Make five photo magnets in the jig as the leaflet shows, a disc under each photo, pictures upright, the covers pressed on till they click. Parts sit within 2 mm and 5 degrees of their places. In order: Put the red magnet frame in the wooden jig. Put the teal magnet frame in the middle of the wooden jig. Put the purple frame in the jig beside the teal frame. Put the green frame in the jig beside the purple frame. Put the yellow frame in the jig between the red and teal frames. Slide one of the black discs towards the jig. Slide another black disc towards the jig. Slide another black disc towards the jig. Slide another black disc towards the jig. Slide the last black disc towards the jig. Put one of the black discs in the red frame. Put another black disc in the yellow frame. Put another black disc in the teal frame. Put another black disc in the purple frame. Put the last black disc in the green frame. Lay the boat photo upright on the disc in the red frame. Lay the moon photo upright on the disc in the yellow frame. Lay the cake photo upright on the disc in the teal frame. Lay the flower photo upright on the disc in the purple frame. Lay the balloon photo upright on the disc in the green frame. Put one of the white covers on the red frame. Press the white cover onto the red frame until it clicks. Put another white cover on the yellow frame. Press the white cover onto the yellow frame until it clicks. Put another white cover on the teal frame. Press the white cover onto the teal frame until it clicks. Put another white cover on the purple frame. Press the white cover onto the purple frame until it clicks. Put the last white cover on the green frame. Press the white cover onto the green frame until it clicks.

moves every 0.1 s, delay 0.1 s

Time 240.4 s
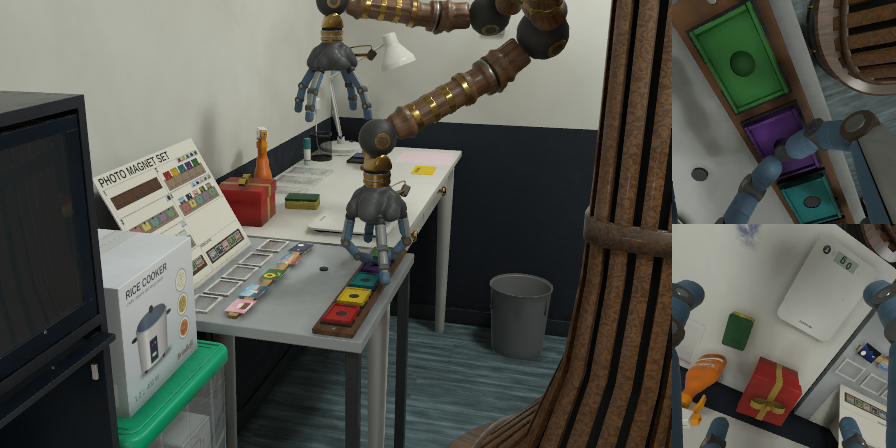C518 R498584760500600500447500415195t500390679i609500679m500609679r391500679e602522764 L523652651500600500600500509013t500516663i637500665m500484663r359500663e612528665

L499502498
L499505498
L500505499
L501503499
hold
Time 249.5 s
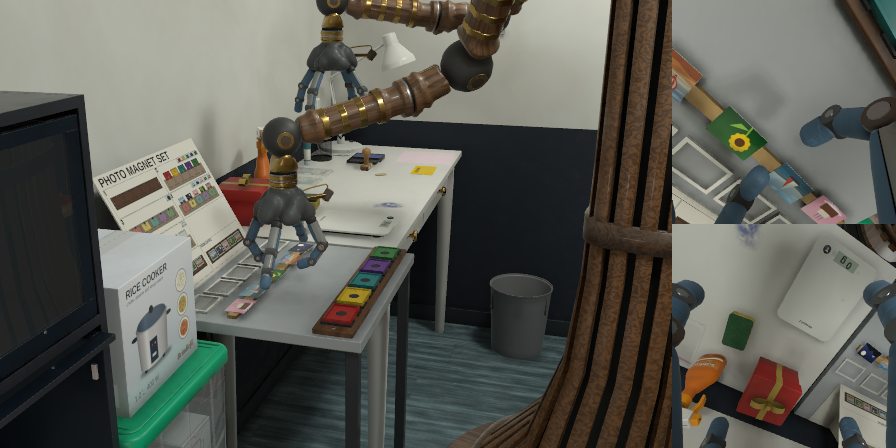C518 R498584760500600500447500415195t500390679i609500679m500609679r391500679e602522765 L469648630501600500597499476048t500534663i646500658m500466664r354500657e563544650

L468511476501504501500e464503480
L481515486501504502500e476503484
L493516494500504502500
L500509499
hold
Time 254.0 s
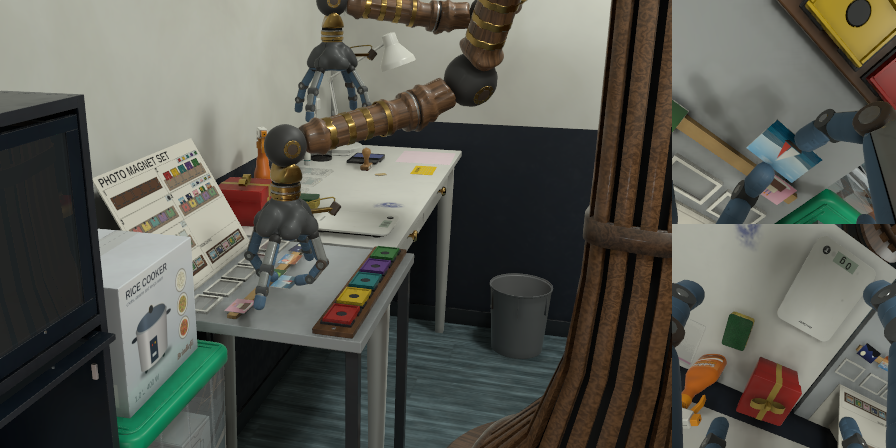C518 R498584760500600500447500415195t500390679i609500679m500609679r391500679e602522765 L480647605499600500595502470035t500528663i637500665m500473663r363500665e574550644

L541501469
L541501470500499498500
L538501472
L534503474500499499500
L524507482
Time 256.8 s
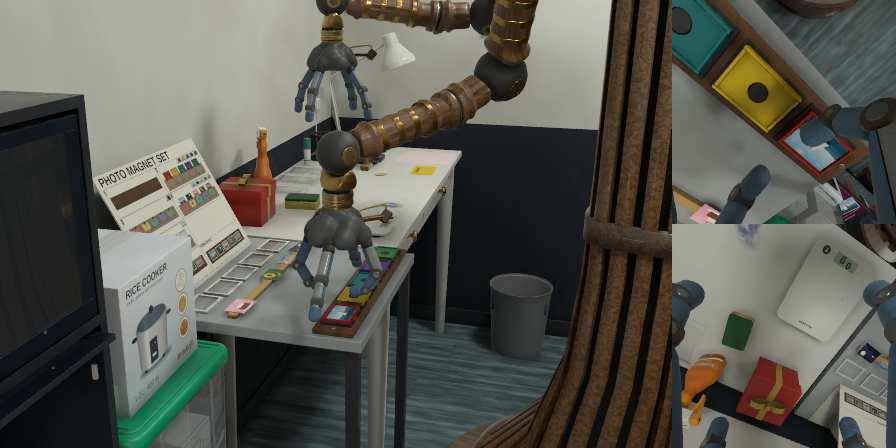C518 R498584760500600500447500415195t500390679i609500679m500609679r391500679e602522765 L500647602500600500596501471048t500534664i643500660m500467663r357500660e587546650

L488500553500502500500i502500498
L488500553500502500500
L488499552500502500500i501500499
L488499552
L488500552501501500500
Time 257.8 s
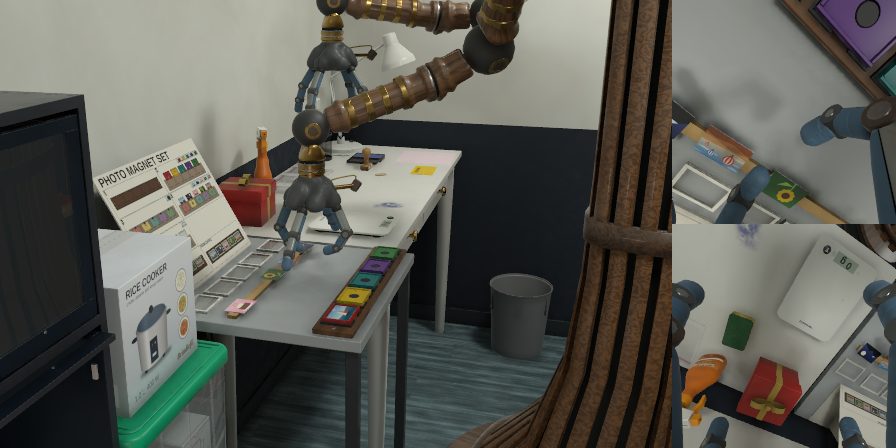C518 R498584760500600500447500415195t500390679i609500679m500609679r391500679e602522765 L486647661501600499593499465048t500534664i646500657m500466664r354500657e581534664

L488499552501501501500e480488510
L489500552501502501500e476488509
L489505547501502501500
L491511540
L495516524501501500500
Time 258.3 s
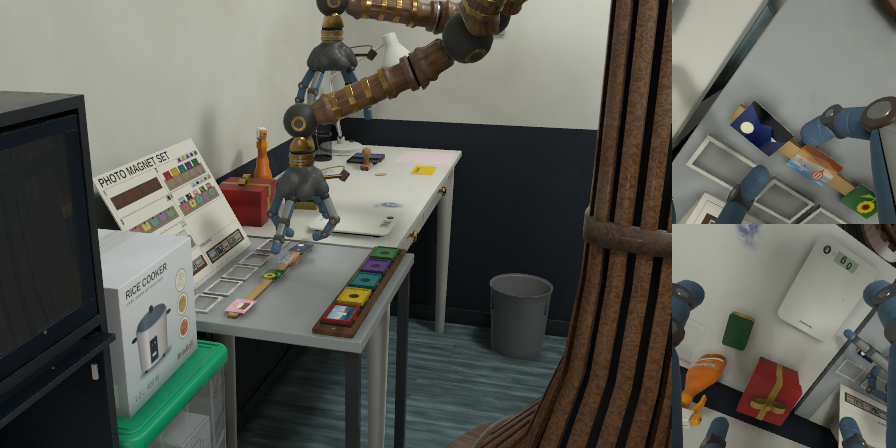C518 R498584760500600500447500415195t500390679i609500679m500609679r391500679e602522765 L480650688500600499593499462048t500534664i646500657m500466664r354500657e569530667

L498517508
L500511499
hold
hold
hold
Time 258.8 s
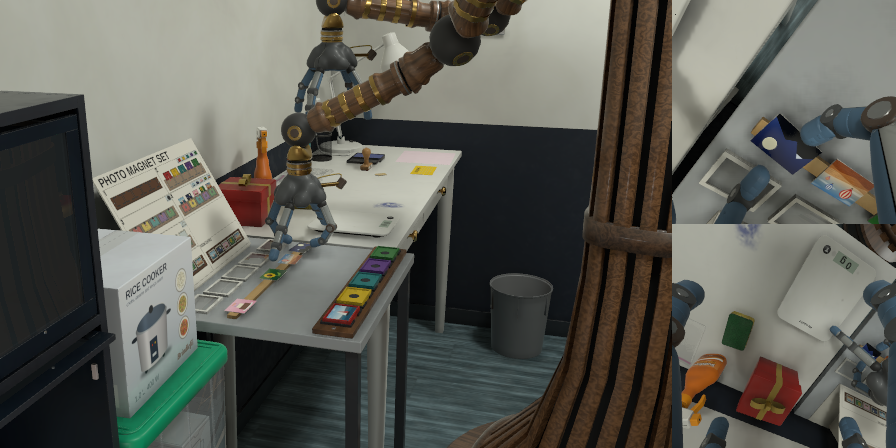C518 R498584760500600500447500415195t500390679i609500679m500609679r391500679e602522765 L479655690500600500592499462048t500534664i646500657m500466664r354500657e566531665

hold
hold
hold
L500499498
L500499498
hold
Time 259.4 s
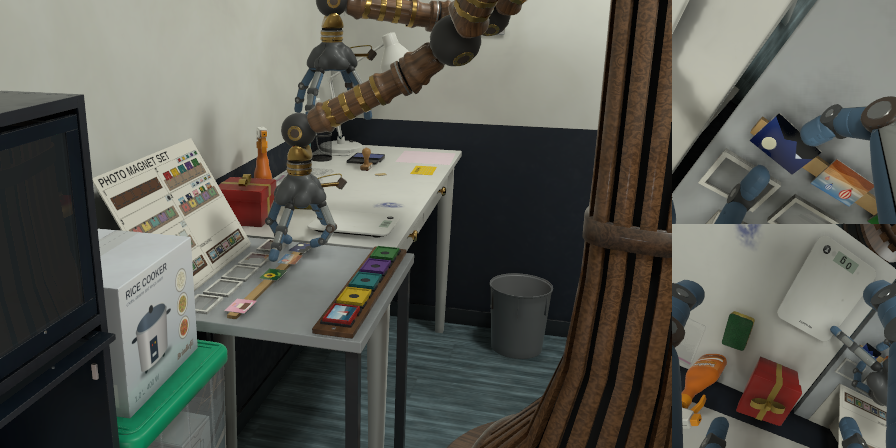C518 R498584760500600500447500415195t500390679i609500679m500609679r391500679e602522765 L479655690500600500592500462048t500534664i646500657m500466664r354500657e566531665

hold
L502500498500501501500
L503501497500502501500
L503503497
L501505498
L500505499
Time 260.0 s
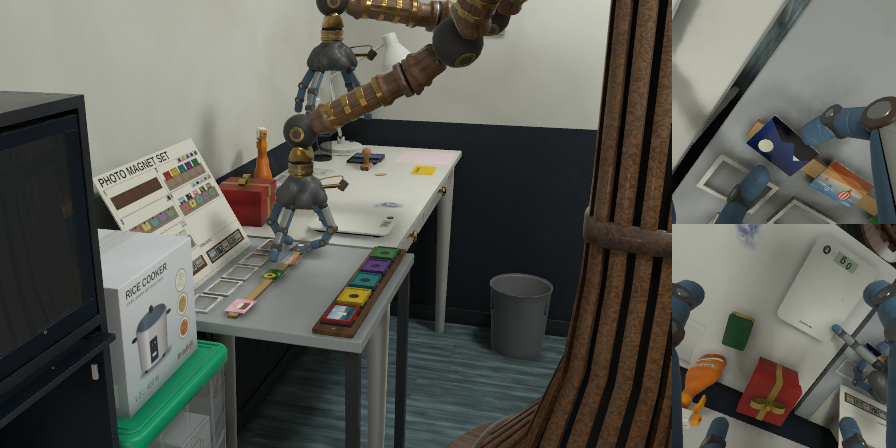C518 R498584760500600500447500415195t500390679i609500679m500609679r391500679e602522765 L480656689500600500592500460048t500534664i646500657m500466664r354500657e566532664

L500503499i499500501
L501502499
Li497500502
Li497499503
hold
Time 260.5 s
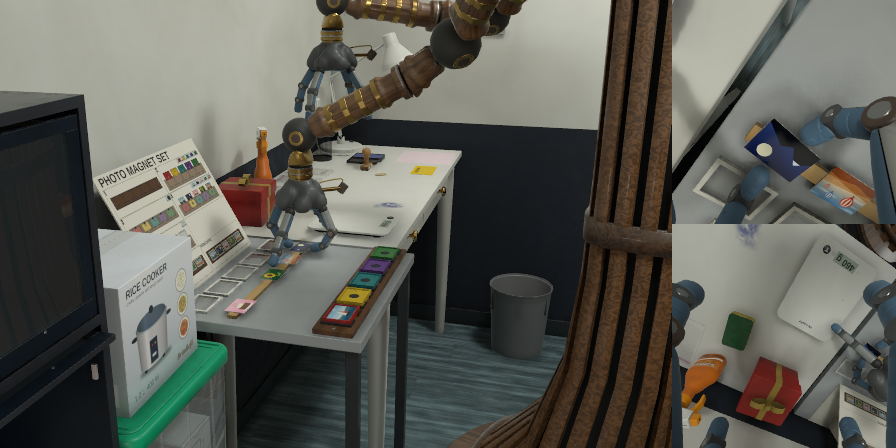C518 R498584760500600500447500415195t500390679i609500679m500609679r391500679e602522765 L480658689500600501592500460048t500534664i648500656m500466664r354500657e565532663

Lt500497499m500502499
Lt500495499i498500502m500504499
hold
Lm500505500
Lm500505500
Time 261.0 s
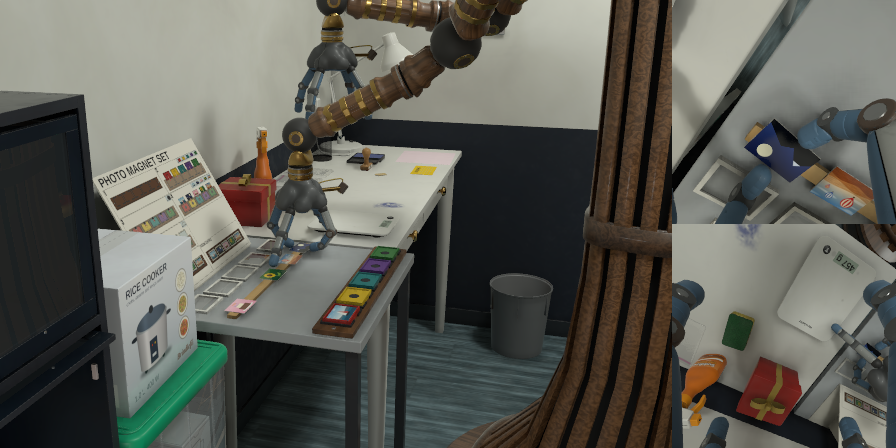C518 R498584760500600500447500415195t500390679i609500679m500609679r391500679e602522765 L480658689500600502592500460040t500530663i648500656m500470663r354500657e565532663

hold
Lt500497500
Lt500498499i497500503m500501499r502500502
Li495500504m500501499r505500504
Li495500505r507500506
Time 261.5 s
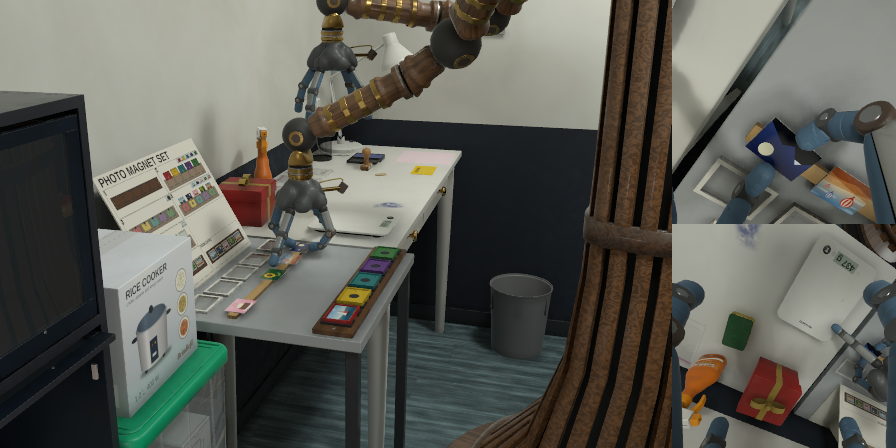C518 R498584760500600500447500415195t500390679i609500679m500609679r391500679e602522765 L480658689500600502592500460035t500528663i647500656m500473663r355500658e566532663

Lt500499500i494500505m500502499r506500505
Li493500506r504500503
L501499499
L501495498i493500506r503500502
L501488497
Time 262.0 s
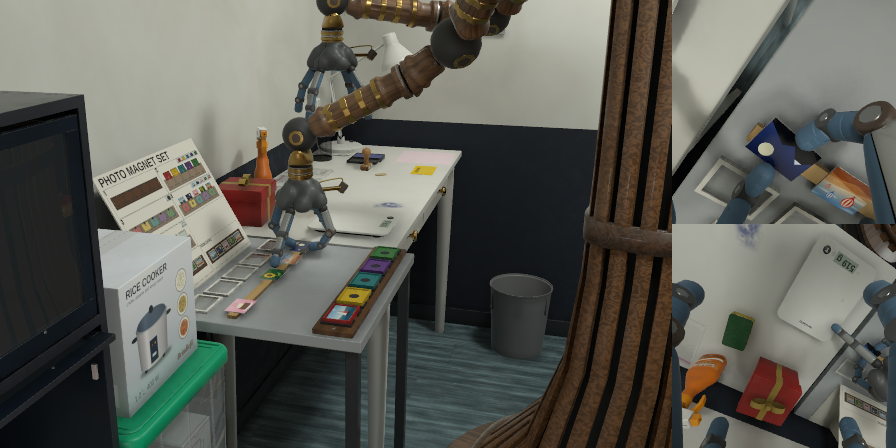C518 R498584760500600500447500415195t500390679i609500679m500609679r391500679e602522765 L480657690500600501592500460035t500528663i646500658m500473663r361500663e566532664

L503479491i492500506e510493509
L507474483499499500500
L512480468499498500500
L516490455499498500500
L518497448500498500500e522508494
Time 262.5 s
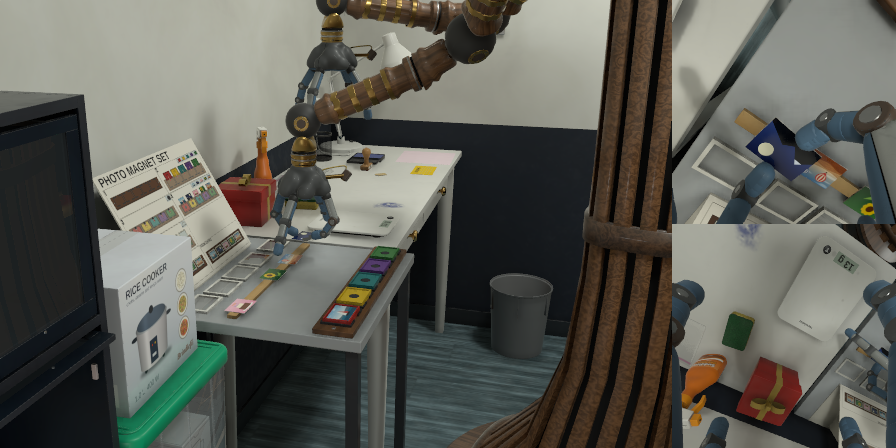C518 R498584760500600500447500415195t500390679i609500679m500609679r391500679e602522765 L483647680499600500592501462035t500528663i637500664m500473662r363500664e579532666

L518500448500498499500
L518501448499498499500
L519501448499498499500
L519500449e514508491
L518500448499498500500e511507491
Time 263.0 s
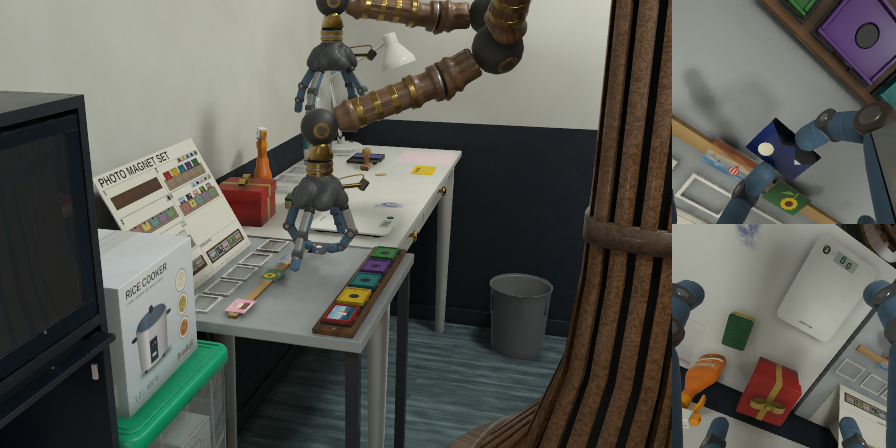C518 R498584760500600500447500415195t500390679i609500679m500609679r391500679e602522765 L494647652499600501594501465035t500528663i637500665m500474662r363500664e591537661

L518500449e510508490
L518500449500498499500
L518500449500498499500
L518500449
L518501451499498500500
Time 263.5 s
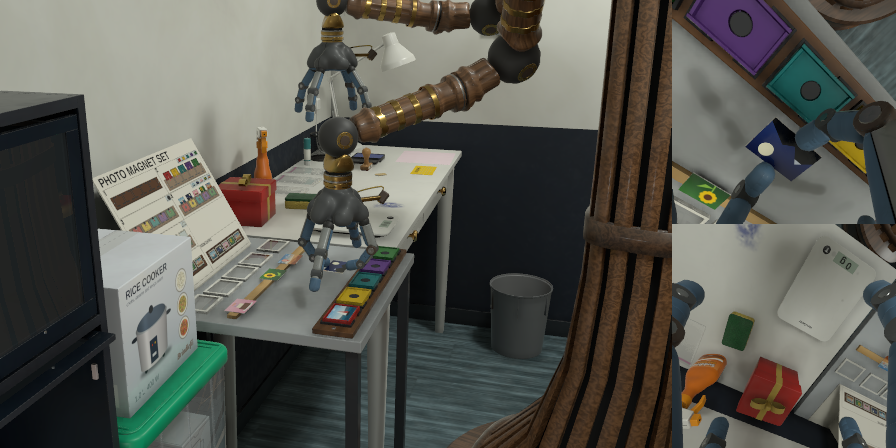C518 R498584760500600500447500415195t500390679i609500679m500609679r391500679e602522765 L503647624499600500595501468035t500528663i637500665m500474662r363500664e597541655

L516503456
L511507469500499499500
L506510482500499499500
L503508492
L501505497
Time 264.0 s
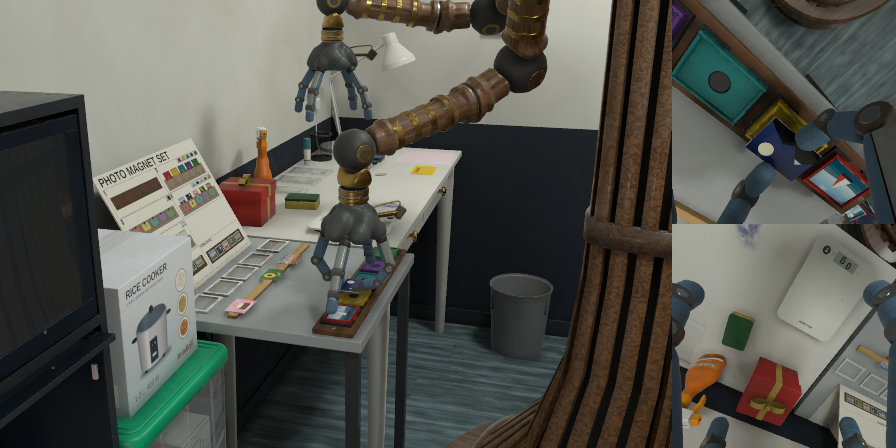C518 R498584760500600500447500415195t500390679i609500679m500609679r391500679e602522765 L510651608500600500595500470035t500528663i637500665m500474662r363500664e597544651

hold
hold
hold
L501503500
L501506501
L500505500
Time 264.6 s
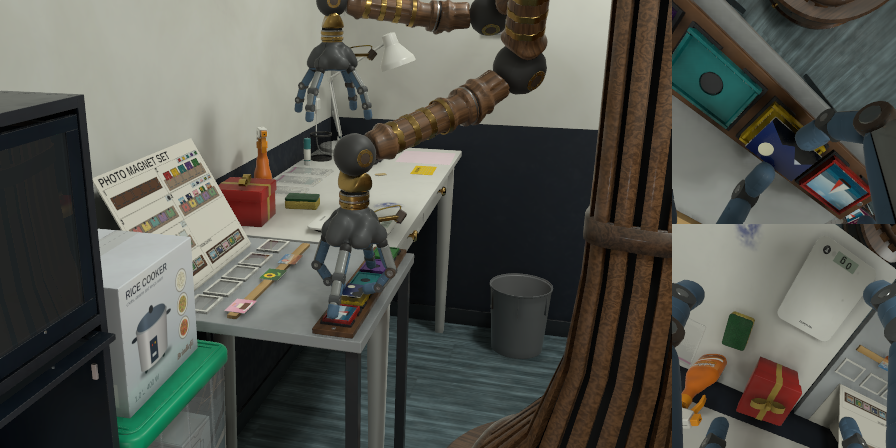C518 R498584760500600500447500415195t500390679i609500679m500609679r391500679e602522765 L510652608500600500595500470035t500528663i637500665m500474662r363500664e597545651

L500502499t500498499i500500501m500501500r501500501
L500501499
hold
Li501500499
Li503500497
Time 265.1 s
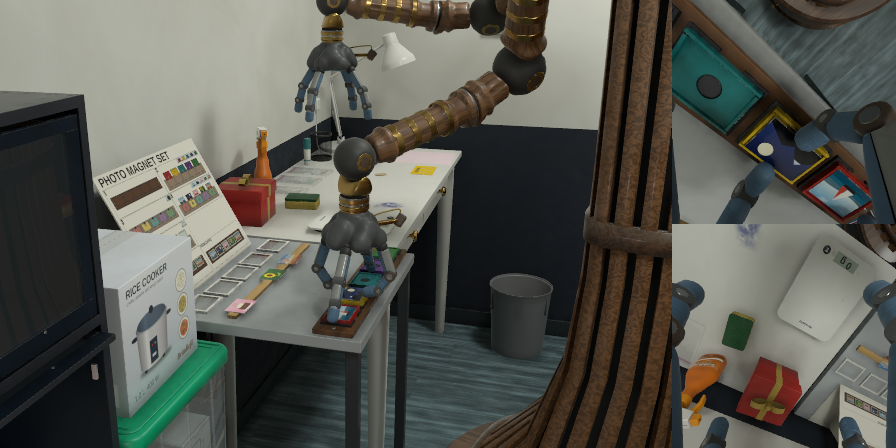C518 R498584760500600500447500415195t500390679i609500679m500609679r391500679e602522765 L510654608500600500595500470035t500528663i637500665m500473663r363500665e597545651

Lt500499499i502500498
Lt500500499i500500501m500501500
L501501499t500501500i498500502m500499500
Lt500502501m500498500
L500499499t500503500m500497500
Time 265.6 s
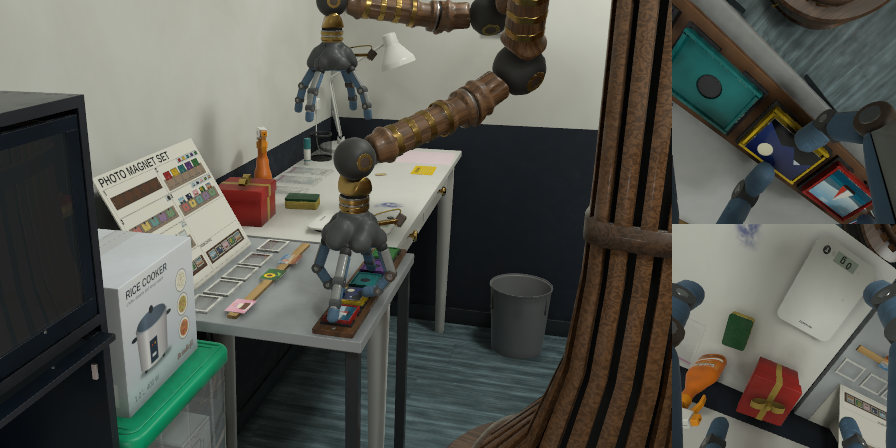C518 R498584760500600500447500415195t500390679i609500679m500609679r391500679e602522765 L510654608500600500595500470035t500528662i638500664m500473663r364500665e597545651

L499492499t500503500i501500500m500496500
L494485498t500505501i502500498m500494501r498500499
L478484496i506500495r495500496
L461489495i507500494r493500495
L451495494i506500495r494500495
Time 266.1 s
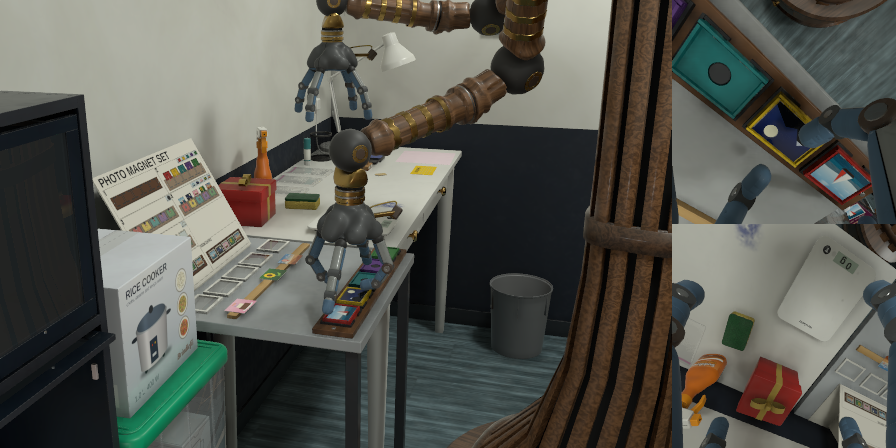C518 R498584760500600500447500415195t500390679i609500679m500609679r391500679e602522765 L503648607500600500596500470047t500534664i640500663m500467664r360500663e591547649

L447498493i504500496m500499500r495500496
L446499493
L446499494i502500498e457512475
L450499494e459509476
L454499495501499502500e463508474
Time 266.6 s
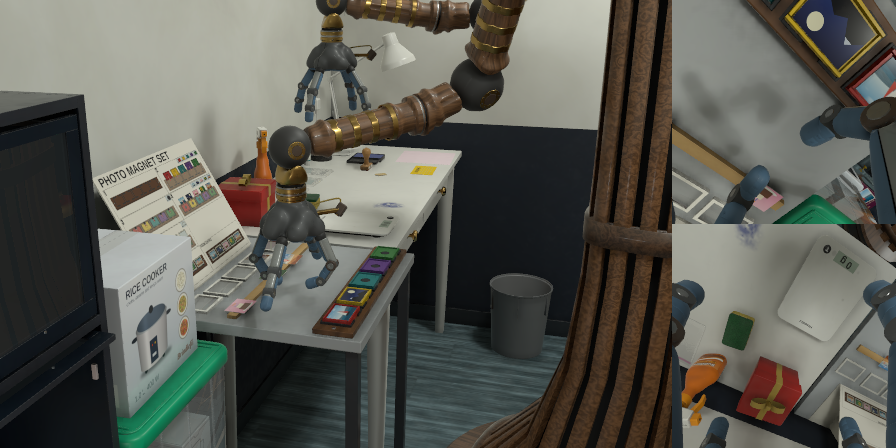C518 R498584760500600500447500415195t500390679i609500679m500609679r391500679e602522765 L474647605501600499595498470049t500534664i645500658m500466664r354500658e567553637

L458502496e467508471
L463509495e465502479
L469513496
L481515499501500502500
L493515500
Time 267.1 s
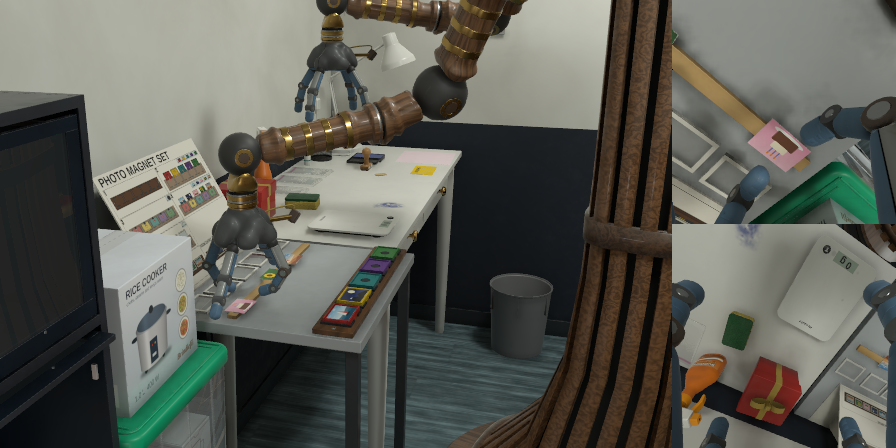C518 R498584759500600500447500415195t500390679i609500679m500609679r391500679e602522765 L454652602501600500596499471049t500534664i646500657m500466664r354500658e550553628

L500508500
hold
L501499500
hold
L500501499
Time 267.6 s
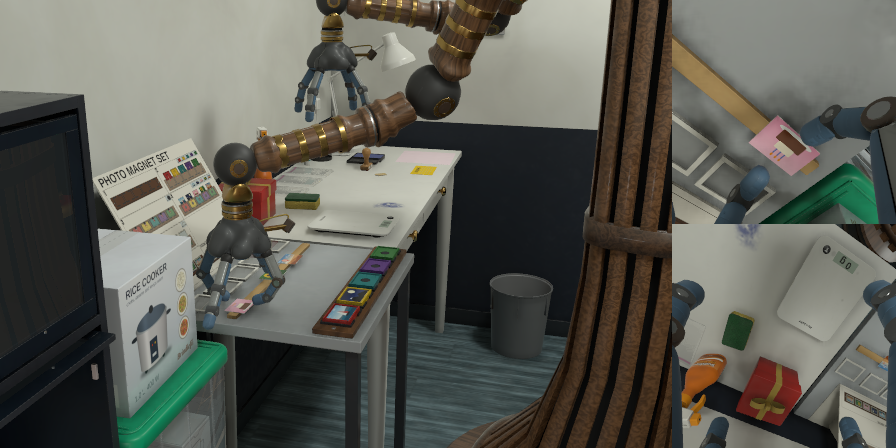C518 R498584760500600500447500415195t500390679i609500679m500609679r391500679e602522765 L453655602500600500596500471049t500534664i646500657m500466664r354500658e550554627

L500504498
L500507498
L500506498
L501503499
hold
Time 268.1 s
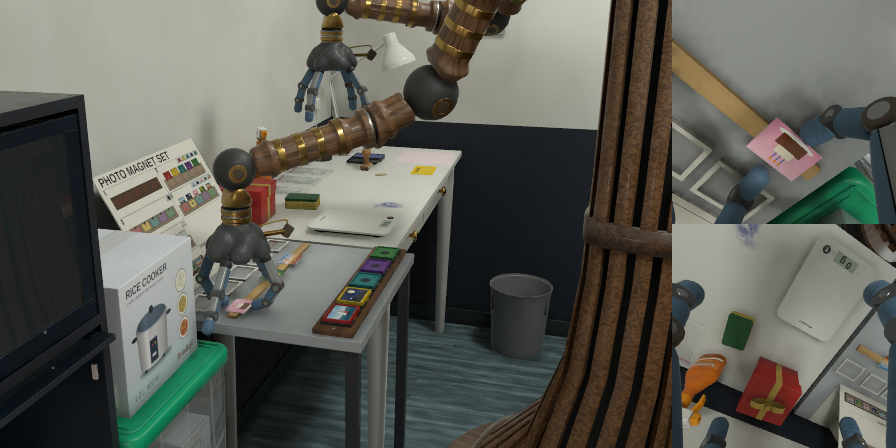C518 R498584760500600500447500415195t500390679i609500679m500609679r391500679e602522765 L453658602500600500596500471049t500534664i646500657m500466664r354500658e549554626

L501500500
hold
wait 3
L502499500
hold
hold
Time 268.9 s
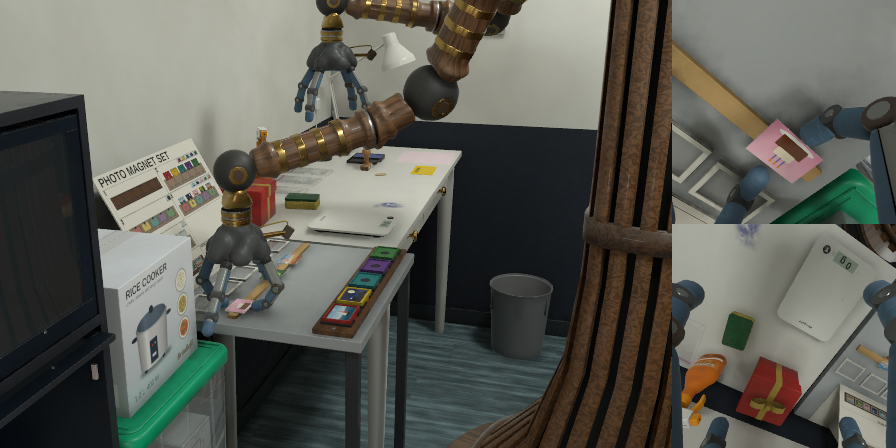C518 R498584760500600500447500415195t500390679i609500679m500609679r391500679e602522765 L453658602500600500596500471049t500534664i646500657m500466664r354500658e549554626

L501499500t500499499m500501499
Lt500495499m500505499
hold
Lt500497500m500505500
Lm500505500
hold
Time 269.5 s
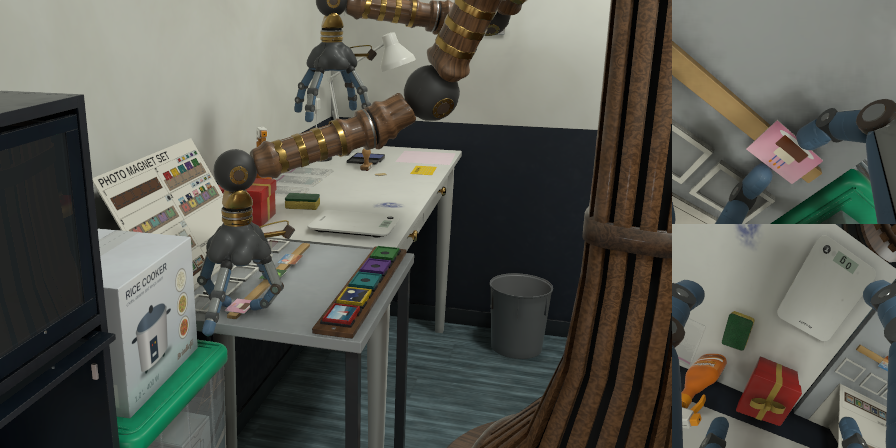C518 R498584760500600500447500415195t500390679i609500679m500609679r391500679e602522765 L453658602500600500596500471039t500530663i646500657m500471663r354500658e549554626

Lt500497500m500501500
Lt500497499i498500502m500502499
Li495500504m500502498r503500502
Li494500505r504500503
Li494500505r503500503
Lr505500504
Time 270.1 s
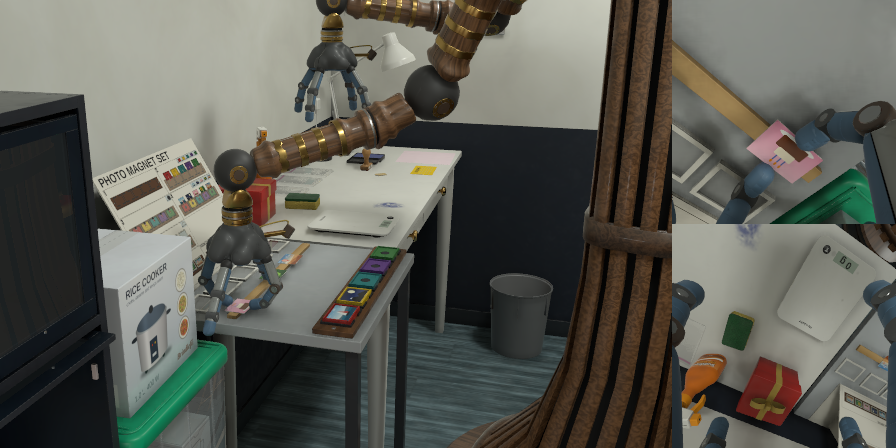C518 R498584760500600500447500415195t500390679i609500679m500609679r391500679e602522765 L453658602500600500596500471035t500528663i641500661m500473662r358500661e549554626

hold
L501496499i497500503m500501500
L501490499
L505482501r501500501
L511476504i502500498m500502500
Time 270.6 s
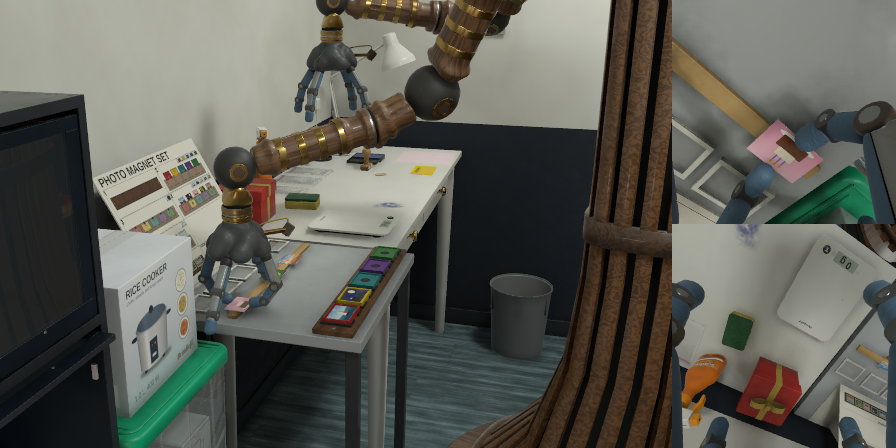C518 R498584760500600500447500415195t500390679i609500679m500609679r391500679e602522765 L453655602500600500596500471035t500528662i638500664m500473662r362500664e551554627

L520479508m500502499e521501511
L530487513e524496522
L536493516e527492529
L540497518e531493525
L542500518e535496518
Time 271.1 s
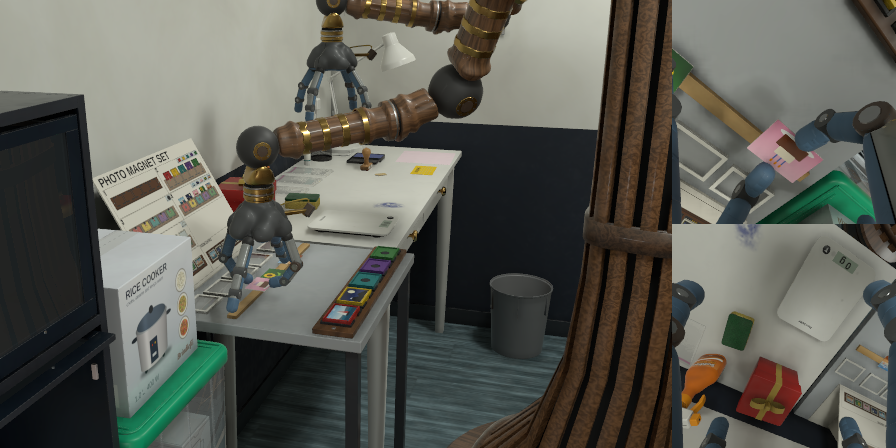C518 R498584760500600500447500415195t500390679i609500679m500609679r391500679e602522765 L467647608499600500596501471034t500528663i636500666m500474662r363500665e568553637

L544501518e537495515
L546500520e538492517
L547500520
L548500520
L547500520
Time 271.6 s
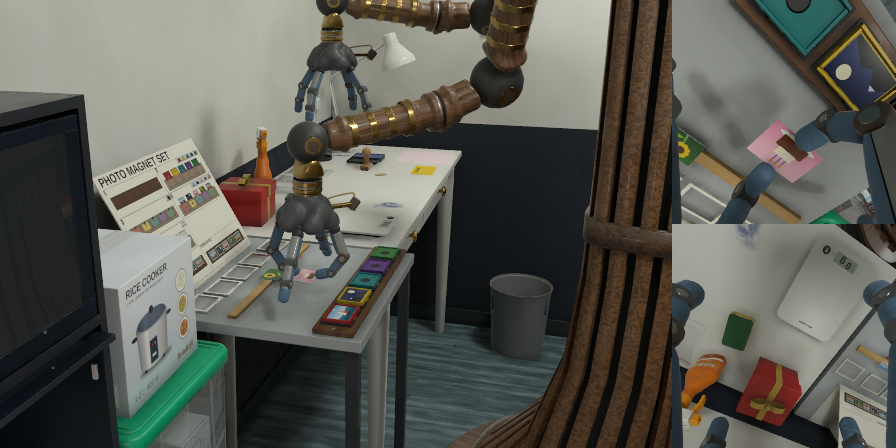C518 R498584760500600500447500415195t500390679i609500679m500609679r391500679e602522765 L491647619499600500596501471034t500528663i636500666m500474662r363500665e591548647

L547501521
L545502519
L541503517
L529506511
L516510506
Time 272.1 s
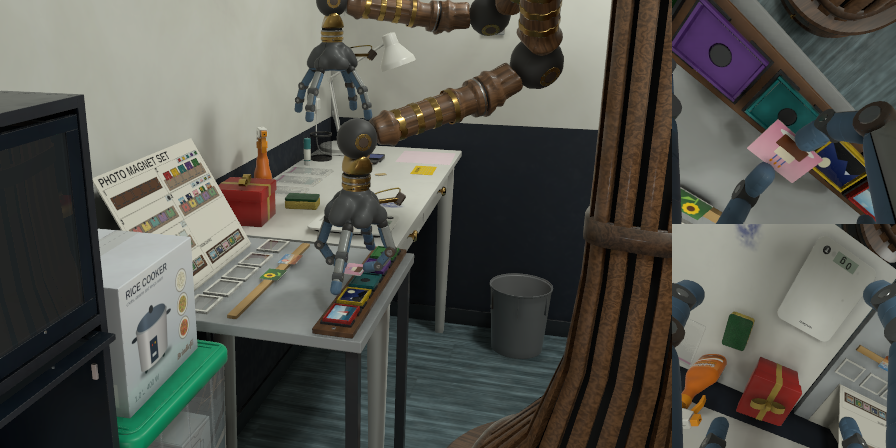C518 R498584760500600500447500415195t500390679i609500679m500609679r391500679e602522765 L514648629499600500596501471034t500528663i636500666m500474662r363500665e610540653

L507509502
L501506500
hold
hold
hold
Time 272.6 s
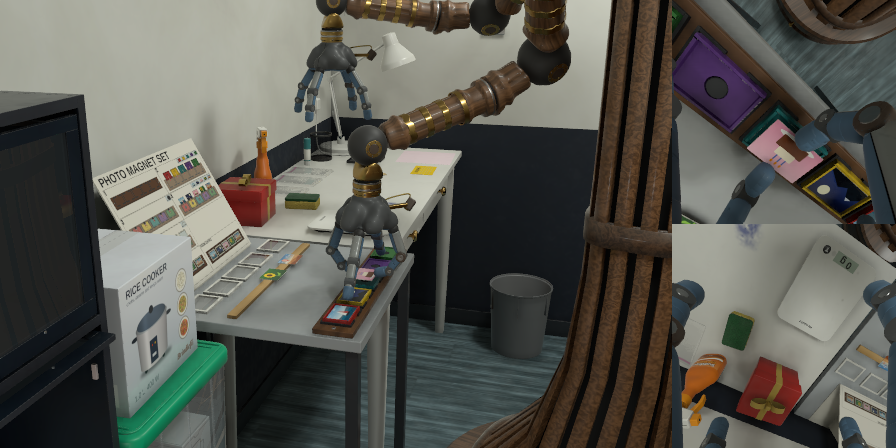C518 R498584760500600500447500415195t500390679i609500679m500609679r391500679e602522764 L517652630500600500596500471034t500528663i636500666m500474662r363500665e610540653

L501502499500499500500
L500505499
L500505498
L500502498
hold
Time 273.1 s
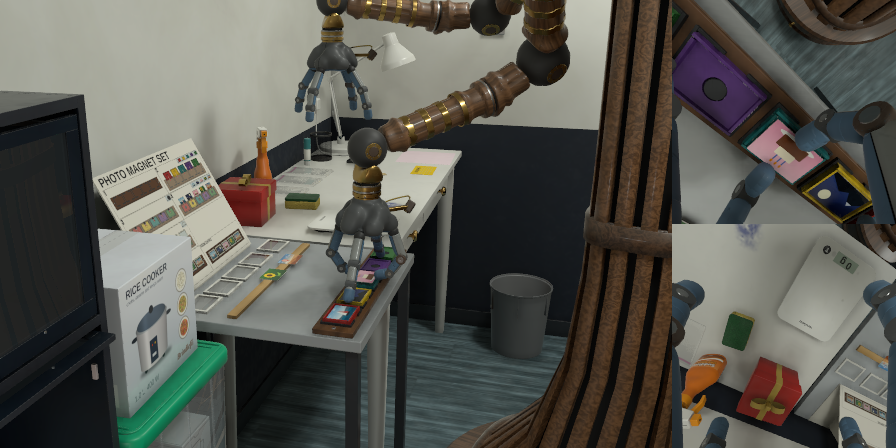C518 R498584760500600500447500415195t500390679i609500679m500609679r391500679e602522764 L517653630500600500596500472034t500528663i636500666m500474662r363500665e609540653

L501500499
hold
hold
L500500499
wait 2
L499501498
hold
L500500499
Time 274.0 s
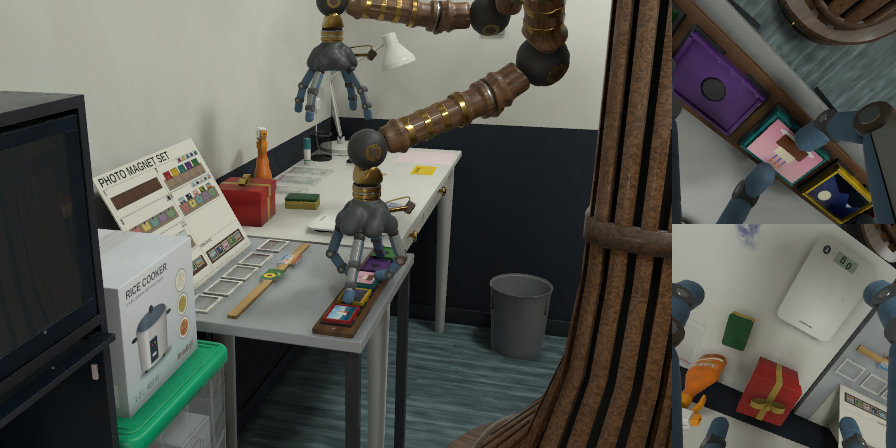C518 R498584760500600500447500415195t500390679i609500679m500609679r391500679e602522765 L516654630500600500596500472034t500528663i636500666m500474662r363500665e609541653

hold
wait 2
Li501500500m500501500
L500501499m500501500
Lt500501500m500499500
L500499499t500502500i499500501m500498500
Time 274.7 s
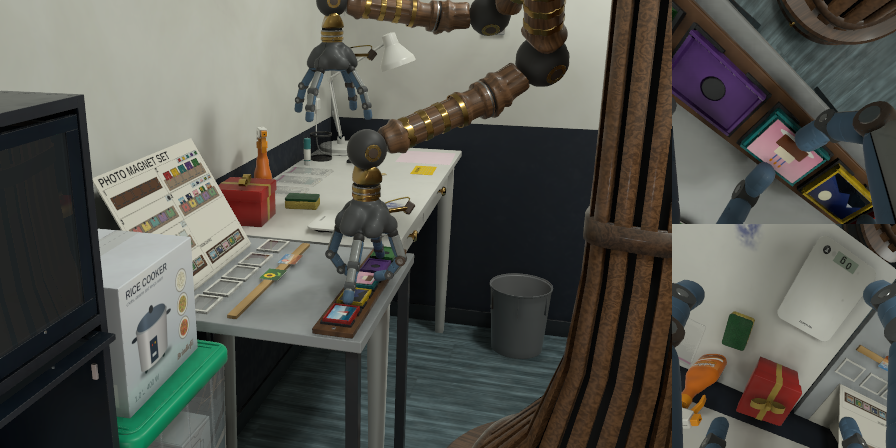C518 R498584760500600500447500415195t500390679i609500679m500609679r391500679e602522765 L516654630500600500596500472034t500528662i637500665m500474662r363500665e609541653

L500493499t500503500m500497500
L496486500t500504500i498500502m500496500
L481484505t500505501i503500497m500494501r496500497
L466488509t500503501i507500494r494500495
L456493511i508500493r493500494
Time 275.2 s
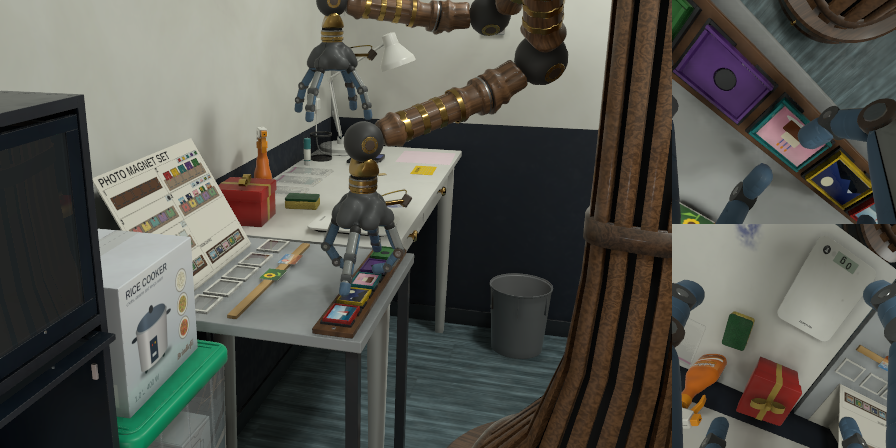C518 R498584760500600500447500415195t500390679i609500679m500609679r391500679e602522765 L511648632500600500596500472045t500533663i637500665m500468663r361500663e604541654

L452497513i506500495
L451500513i504500497r497500497
L451500513r498500498
L452499513i501500499
L452500514
